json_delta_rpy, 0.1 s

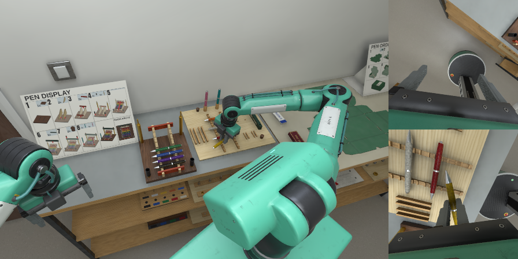R 470 -355 79, 2 0 -100, -100 -6 -2, 13. L 426 282 330, 0 0 -100, 0 -100 0, 110. Camera 45 200 915, 50 -44 -75, -63 -78 4

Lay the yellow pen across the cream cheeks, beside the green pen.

{"right": {"position": {"x": 7.0, "y": 11.8, "z": 5.8}, "rotation": {"roll": 0.2, "pitch": -0.4, "yaw": 7.8}, "grip": 0.08}}
